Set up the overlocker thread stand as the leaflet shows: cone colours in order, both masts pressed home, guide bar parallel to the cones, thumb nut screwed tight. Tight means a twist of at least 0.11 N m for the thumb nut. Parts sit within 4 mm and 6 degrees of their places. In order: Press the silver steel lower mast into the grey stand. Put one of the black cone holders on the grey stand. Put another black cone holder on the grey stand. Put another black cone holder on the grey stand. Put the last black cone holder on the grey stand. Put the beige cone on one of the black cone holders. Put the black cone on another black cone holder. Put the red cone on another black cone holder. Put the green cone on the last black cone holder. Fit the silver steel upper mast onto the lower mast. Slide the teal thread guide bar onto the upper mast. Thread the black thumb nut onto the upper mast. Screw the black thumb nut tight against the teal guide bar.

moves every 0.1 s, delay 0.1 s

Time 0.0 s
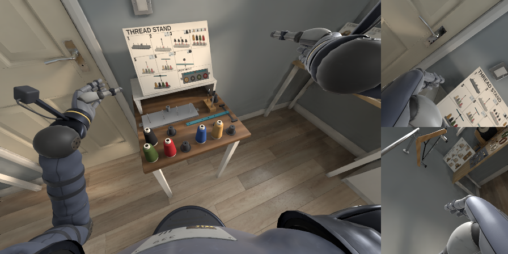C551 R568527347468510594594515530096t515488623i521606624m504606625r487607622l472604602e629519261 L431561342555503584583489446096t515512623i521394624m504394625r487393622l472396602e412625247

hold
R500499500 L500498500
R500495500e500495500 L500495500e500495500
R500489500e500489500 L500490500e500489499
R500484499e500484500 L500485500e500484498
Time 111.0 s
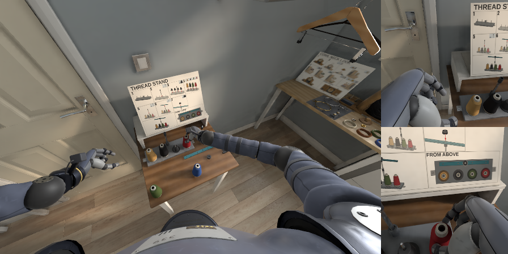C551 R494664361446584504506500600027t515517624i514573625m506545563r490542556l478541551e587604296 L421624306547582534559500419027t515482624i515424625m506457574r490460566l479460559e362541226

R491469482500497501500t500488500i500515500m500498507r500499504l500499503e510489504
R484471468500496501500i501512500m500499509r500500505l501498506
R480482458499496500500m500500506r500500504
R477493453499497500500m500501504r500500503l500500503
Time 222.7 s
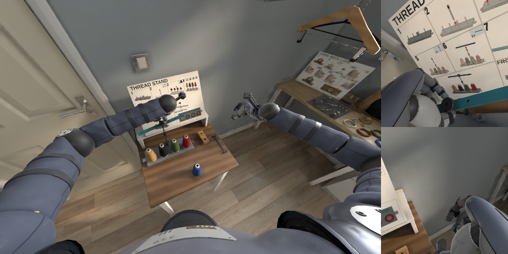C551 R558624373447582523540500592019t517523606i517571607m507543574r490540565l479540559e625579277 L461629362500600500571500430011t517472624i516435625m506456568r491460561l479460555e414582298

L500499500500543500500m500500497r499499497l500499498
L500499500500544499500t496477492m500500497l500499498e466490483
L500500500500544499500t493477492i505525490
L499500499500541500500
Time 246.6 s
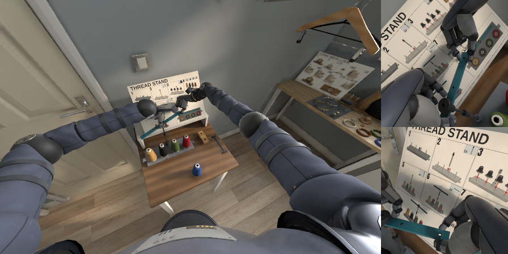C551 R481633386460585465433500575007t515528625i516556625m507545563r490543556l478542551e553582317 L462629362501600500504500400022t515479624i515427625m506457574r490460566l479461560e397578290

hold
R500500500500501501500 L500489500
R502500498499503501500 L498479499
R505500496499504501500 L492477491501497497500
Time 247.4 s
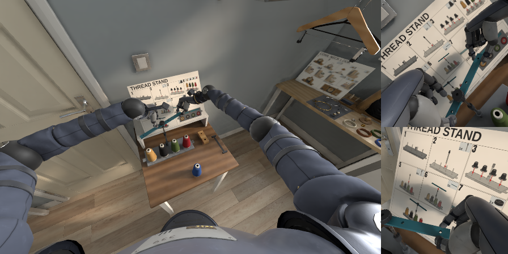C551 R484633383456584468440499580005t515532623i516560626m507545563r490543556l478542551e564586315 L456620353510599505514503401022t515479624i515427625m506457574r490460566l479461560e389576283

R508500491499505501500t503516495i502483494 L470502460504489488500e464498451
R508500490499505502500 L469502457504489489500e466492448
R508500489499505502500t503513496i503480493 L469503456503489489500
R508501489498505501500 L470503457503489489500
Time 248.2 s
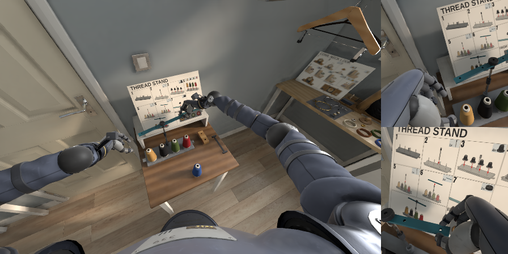C551 R488633377449581473451499587003t517536623i517563627m507545563r490543556l478542551e579589310 L431622319538589524548504412022t515479624i515427625m506457574r490460566l479461560e364567237

R504501491499502501500 L478502467503489489500
R503501493 L483502473502493493500
R502501494499500500500t501509497 L487502479501497497500
R502501495 L493501488
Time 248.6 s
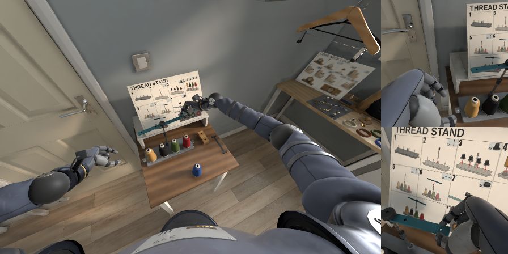C551 R489633375447581474454499589003t517537623i517564627m507545563r490543556l478542551e582589308 L422623307546582534559500419022t515479624i515427625m506457574r490460566l479461560e362552220

L498500495
Ri501477492
hold
hold
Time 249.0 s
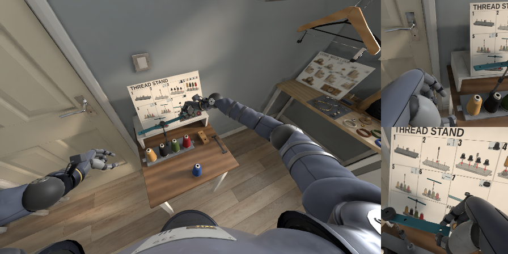C551 R489633375447581474454499589003t516536623i515564627m507545563r490543556l478542551e582589308 L421623305546582534559500419022t515479624i515427625m506457574r490460566l479461560e363549217

Rt502509497
hold
L502498499
hold
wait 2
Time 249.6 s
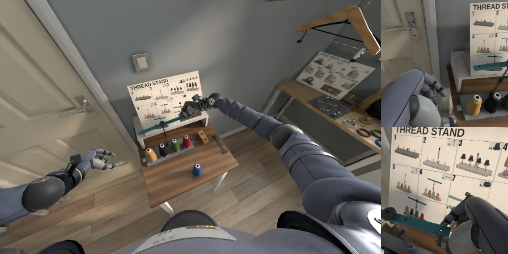C551 R489633375447581474454499589003t516536623i515564627m507545563r490543556l478542551e582589308 L421623305546582534559500419022t515479624i515427625m506457574r490460566l479461560e363549217

R502501495
R503501494499501500500
R503501493499502500500
R503501492499502499500t501508497i504477492
R503501492499502499500 L501499498
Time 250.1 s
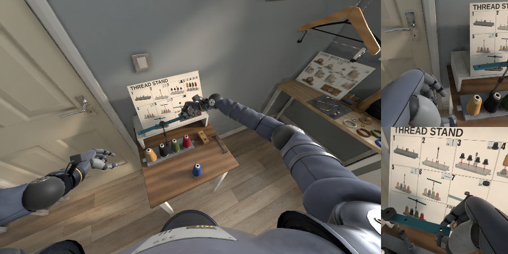C551 R489633374446581475456499590003t516536623i515564627m507545563r490543556l478542551e583589308 L421623305546582534559500419022t515479624i515427625m506457574r490460566l479461560e363549217

R503501493
hold
hold
R502501497t501506498i503482494
R501501499t500502500i501494499
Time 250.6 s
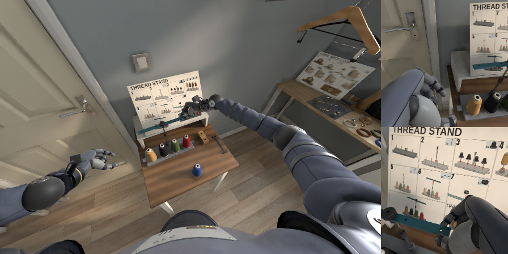C551 R490633374446581476458499591003t516536623i515564627m507545563r490543556l478542551e584589307 L421623305546582534559500419022t515479624i515427625m506457574r490460566l479461560e363549217

R500501500500499500500t500499500i500501500e497497503
R500501501t500498500i499502500
R499501501t500496500i499501499
R499501501t500495500i499501499
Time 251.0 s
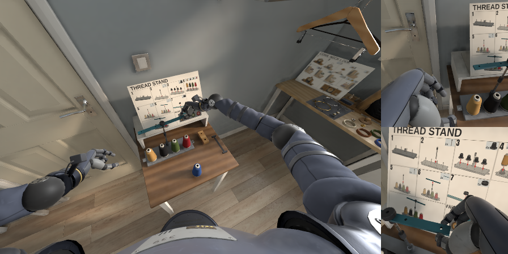C551 R489633375446581476457499590006t516535623i515568627m507545563r490543556l478542551e583589309 L421623305546582534559500419022t515479624i515427625m506457574r490460566l479461560e362549218

Rt499489501i500506498m500501503r500500503l500498504
R500500500i501505498m500499504r500499504l500499503
Ri501503498m500500506r500498507l501498506
Ri500499500m499500506l500500503
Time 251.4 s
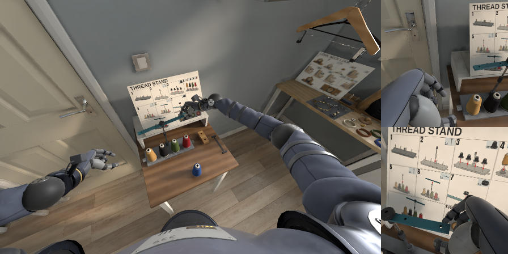C551 R489633376447581475457499590018t515526624i515573625m507545565r490542559l478541554e582589309 L421623305546582534559500419022t515479624i515427625m506457574r490460566l479461560e362549218

Rm499500506r499500503l500500503
Rt500499501i500498501m500499505r500500502l500500502
R499500500m500500502r500500502
R498500500t500499500m500500502
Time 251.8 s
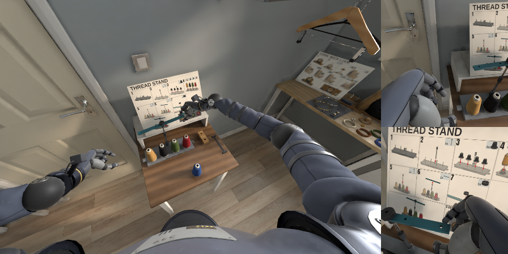C551 R489633376447581475457499590020t515523624i515573625m506544573r490541564l478540557e582589309 L421623305546582534559500419022t515479624i515427625m506457574r490460566l479461560e362549218

Rl500499501
Rr500499501
hold
Rl501500501 L500500500
R502497502t500496500i500503500
R505493506
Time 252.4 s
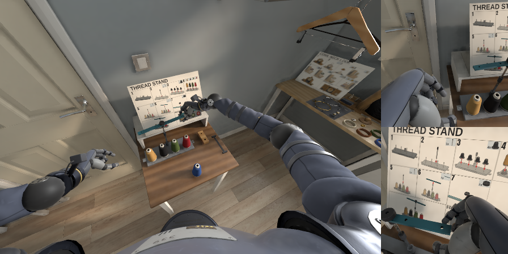C551 R488633376447581475457499590021t515522624i515572626m506544574r490540566l478539559e581589309 L421623305546582534559500419022t515479624i515427625m506457574r490460566l479461560e362549218

R511488509
R520485509500501500500
R531486505500505499500
R540491499500512499500
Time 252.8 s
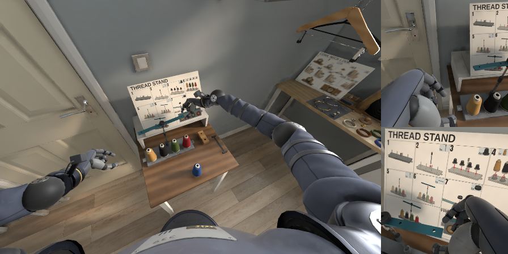C551 R493629379446581475457499590026t515518624i515575626m506544574r490540566l479539560e584587309 L421623305546582534559500419022t515479624i515427625m506457574r490460566l479461560e363549218

R544495495500516500500
R545497493499517500500
R545497493499517500500
R545498493500517500500e534492477
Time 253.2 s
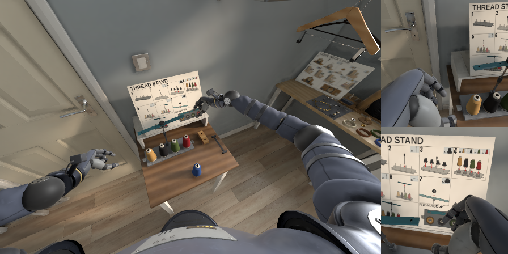C551 R510626378443581487477500597026t515518624i515575626m506544574r490540566l479539560e599584303 L421623305546582534559500419022t515479624i515427625m506457574r490460566l479461560e362549218

R545497494500518500500
R544497494500518499500
R544498493499517499500
R545498493499517500500
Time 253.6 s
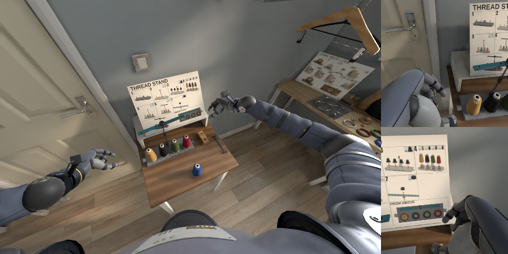C551 R530625376442582502503500600026t515518624i515575626m506544574r490540566l479539560e613582292 L421623305546582534559500419022t515479624i515427625m506457574r490460566l479461560e362549218

R544498494500518500500
R543497494500517499500
R538497494500515499500
R530498496500512500500
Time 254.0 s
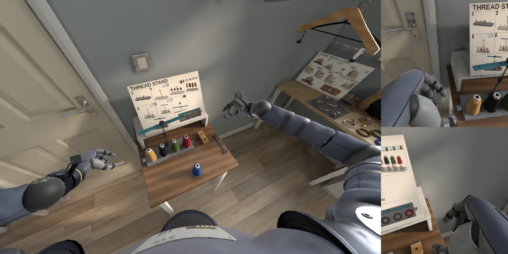C551 R549624374445582517529500596026t515518624i515575626m506544574r490540566l479539560e622580282 L421623305546582534559500419022t515479624i515427625m506457574r490460566l479461560e362549218

R519500497500508500500
R508500499
hold
hold
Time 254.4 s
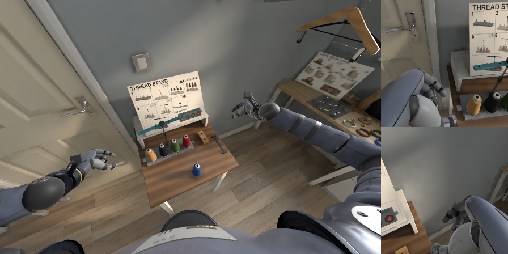C551 R558623373448582523541500591026t515518624i515575626m506544574r490540566l479539560e625578277 L421623305546582534559500419022t515479624i515427625m506457574r490460566l479461560e362549218

R488500499499499499500t501501500i500499499 L503500512501500499500t500498500i500503500
R476500498499497497500e491504513 L507500525501501498500t501492499i501508499m500500498r500500498l500499498
R463500497499493494500i500499500 L510501539502503496500t500497500i500503500m500499500r500500499l500500499
R454499497499490491500t500501500 L512501547503504495500t500502500i500498500r500500501l500500501
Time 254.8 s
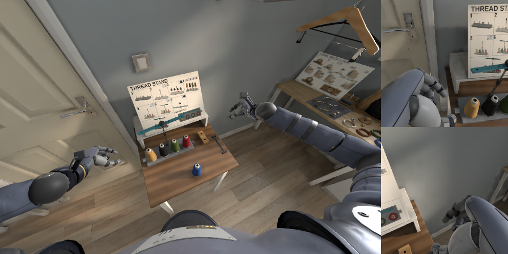C551 R553623373449583522539500592025t515519624i515574625m506544574r490540566l479539560e623579280 L422623310547581534559500419019t515477624i515430625m506457574r490460566l479461559e362553222

R448499496499489490500 L513501550504504495500m500500501r500500501l500500501
R447499495499489490500 L514501550504503495500
R447499495499490490500e467507531 L513502549504503494500e508526535
R447499495499490490500e464505532 L513504547504504494500e509521534
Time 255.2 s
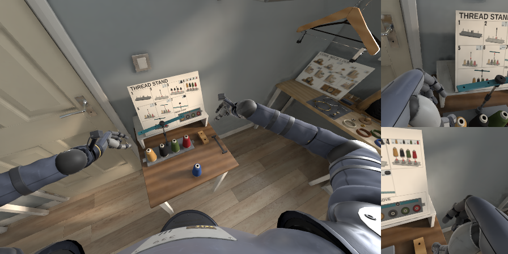C551 R533623370458590513524497597024t515520624i515574626m506544574r490540566l479539560e613584291 L428624330555576535554500416021t515478624i515428625m506456574r490460566l478461560e363567234

R447499495500490490500e462504530 L509509536503503496500
R446500494499490491500e459503528 L506512522502501498500
R447499494499490491500e456500526 L502508509501500499500
R447499494499490491500e454498524
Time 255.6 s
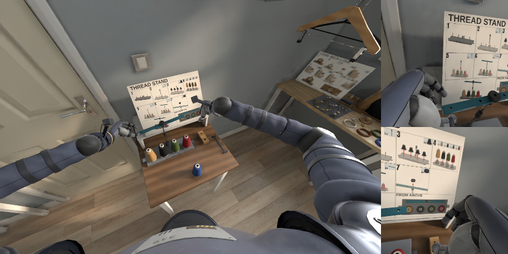C551 R510623368470595507509495600024t515520624i515574626m506544574r490540566l479539560e596585303 L433627346561571535550500413021t515479624i515428625m506457574r490460566l478461560e367574246

R447499494500490491500e452496522
R446499494500490490500
R446499495499490490500 L500500500
R447500494499490491500
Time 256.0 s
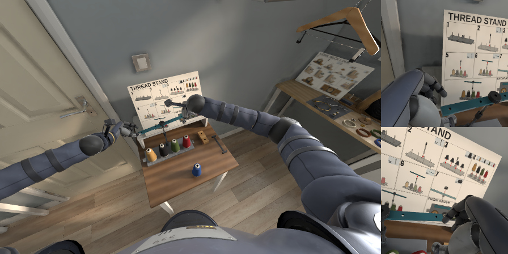C551 R488623365483599503493496600024t515520624i515574626m506544574r490540566l479539560e575584313 L433628347561570536550500413021t515479624i515428625m506457574r490460566l478461560e367575247

R450500494499489490500
R454500495500489490500e450486507
R464501496500493493500
R476504497500497497500
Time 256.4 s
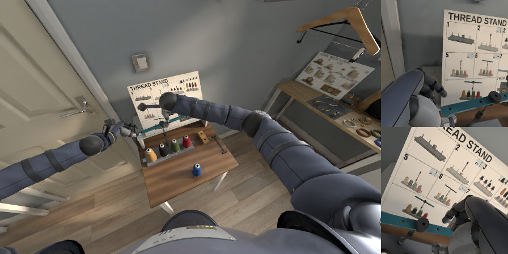C551 R467623363498600499477500597024t515520624i515574626m506544574r490540566l479539560e553580317 L433628347561570536550500414021t515479624i515428625m506457574r490460566l478461560e367575247

R488503498
hold
R501500500
hold
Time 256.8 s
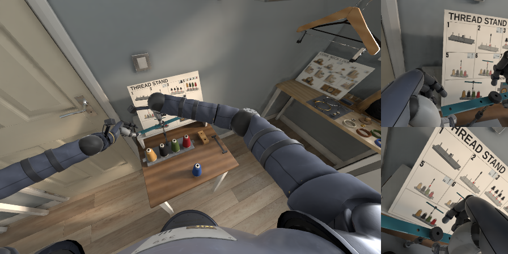C551 R461624362501600499475501597024t515520624i515574626m506544574r490540566l479539560e546579317 L433627347561570536550500414021t515479624i515428625m506457574r490460566l478461560e367575247

hold
hold
L499501501
hold
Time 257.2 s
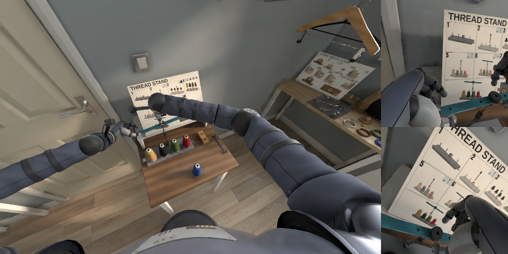C551 R461624362500600499475501597024t515520624i515574626m506544574r490540566l479539560e546579317 L433627347561570536550500414021t515479624i515428625m506457574r490460566l478461560e367575247

hold
hold
R500505500 L502506502
R500510500 L505511503500501500500
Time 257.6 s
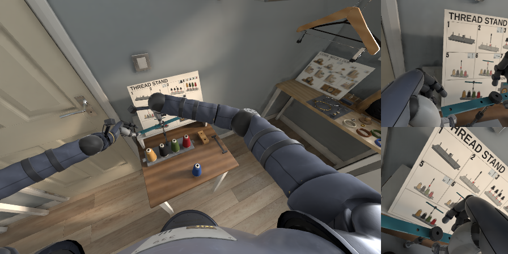C551 R461625362500600499475501597024t515520624i515574626m506544574r490540566l479539560e546579317 L433628347561570536550500414021t515479624i515428625m506457574r490460566l478461560e367575247

R500512500 L505512502
R501509501 L503509501
R501506500 L500506500
R500503499 L500504500
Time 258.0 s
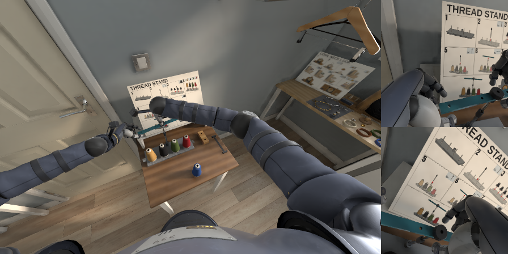C551 R461629362500600499475501597024t515520624i515574626m506544574r490540566l479539560e546581316 L434633348562570535549500413021t515479624i515428625m506457574r490460566l478461560e369578248

hold
R500500500
hold
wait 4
R501500500
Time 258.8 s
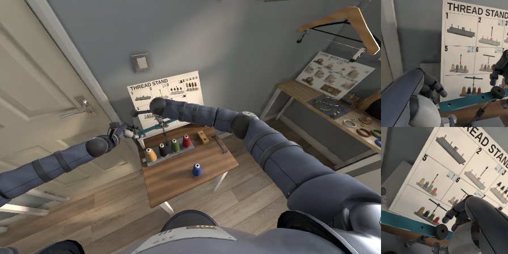C551 R461629362500600499475501597024t515520624i515574626m506544574r490540566l479539560e546582316 L434633348562570535549500413021t515479624i515428625m506457574r490460566l478461560e369579248

hold
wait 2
Rt500504500i500495500 Lt500496500i499504500
hold
Rt500504500i500495500 Li500504500
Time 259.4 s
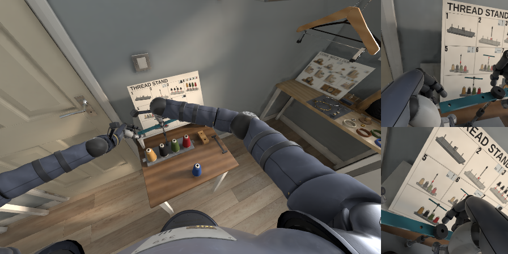C551 R461629362500600499475501597021t515521624i515572626m506544574r490540566l479539560e546582316 L434633348562570535549500413019t515477624i515430625m506457574r490460566l478461560e369579248

Rt500504500i500494500 Lt500497500i500505500
hold
Rt500504500i500494500 Lt500497501i500505500
Rt500504500i500499499 Li501505500
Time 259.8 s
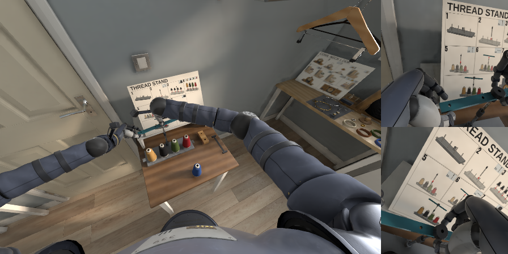C551 R461630362500600499475501597015t515525624i515567626m506544574r490540566l479539560e546582316 L434633348562570535550500413013t515474624i515434625m506457574r490460566l478461560e369579248

Lt500497500i501505500
Rt500503499i501492498 Lt500495500i501505500
Rt501509497i502484496m500500497r500500498l500500498 Lt500495500i500505500
Rt501516495i503478494r500500497 Lt500500499i500505500
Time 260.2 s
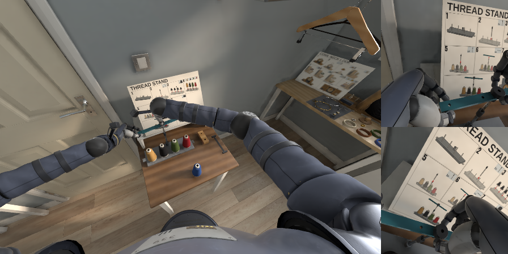C551 R461630362500600499475501597013t515528624i515566625m506544574r490540566l479539560e546582316 L434633348562570535549500413008t515471625i516440626m506457574r490460566l478461560e369579248

Rt501517495m500500497l501500497 Lt500495498i500504498
R500499499m500500497r500500497 Lt501487496i502510496m500500498r500500498l501500498
Rm500500497r500500497l501501497 Lt502479494i503515493m500500497r500500497
R500499499500498500500m500500497r500500497 L501499498500499500500i503516494m500500497r500500497l501500497
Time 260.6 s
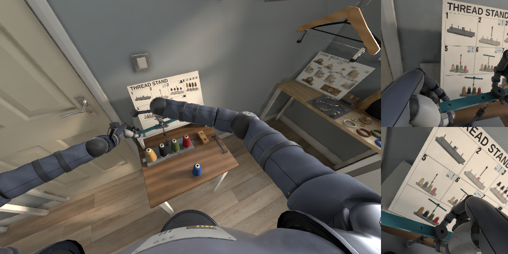C551 R461629362500600500475501597011t516528624i515564626m506544570r490540562l479539557e546582316 L434633348562570535549500413006t515470624i516442625m506457573r490460565l479461559e369579248

R500499499500496500500m500500497r500500497l500500498 L502499496500497500500m500500497r500500497
R500499499500494500500m500500497r500500497l500500498 L504499494500495500500m500500497r500500497l501500497
R500499499500493500500 L506500492500494500500m500500497r500500497
R500499499500491501500m500500497r500501498l500501498 L507500490500494500500i503518493m500500497r500500497l500500498
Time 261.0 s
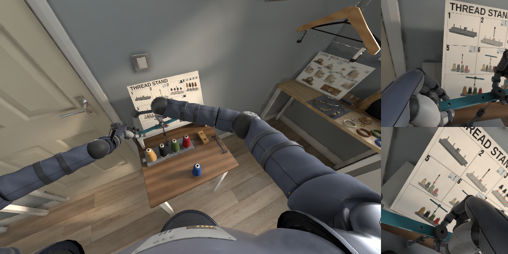C551 R461629362501600500469501595012t516528624i515564626m506544566r490540559l479540554e547582316 L435633346560571538554500416005t515468624i516441626m507456569r490460561l479461555e369580247

R500499499500490501500 L508500489500493500500t502484495m500500497r500499497l500500498
R500499499500490500500 L510500489500493500500
R500499499500490500500m500501498r499501499l500501499 L511499488500493499500t502488496i501521492m500500497r500499498l500499498
R500499499500490500500 L512500488500493499500
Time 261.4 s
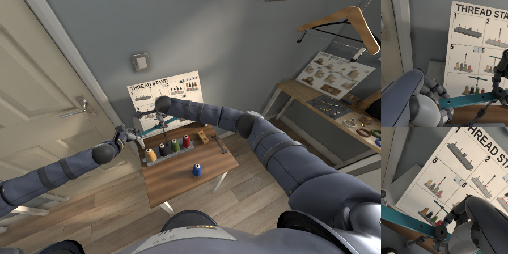C551 R461629362501600500456501590012t517527624i515564625m507544564r490541557l479541552e550581316 L437633343555571545563500422003t515465623i518438626m507456566r490460558l479461553e370583246

R500499499500490501500 L513499488500493500500
R500499499500490501500t499518495r500501499e506496502 L513500489500493500500m500499498r500499499l500499499
R500499499500490500500 L513500489500492499500
R500499499500490500500 L513500490499492499500
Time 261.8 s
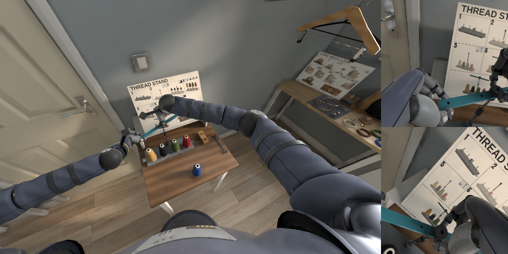C551 R461629362500600500443500582012t516527624i515564626m507545562r490542556l478542551e552581317 L440633340549570551572501430004t515465623i515438626m507456563r490459557l478459552e373588247

R500499498500490500500 L513500491499493500500r499499499l500499499
R501499498500488500500 L513500492500494500500
R501499499500485501500 L512500492500494499500
R500499499500483501500 L509500494500496499500
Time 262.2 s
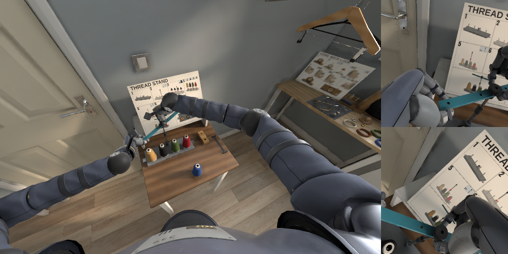C551 R461629362501600500431500572012t516527624i515564626m507545562r490542556l478542551e554580317 L444633337543570556579500439004t515466624i515439626m507455562r490458556l478458551e377594249

R500499499500482500500
R500499499500486500500 L503500499500500500500
R500499499500493500500
hold
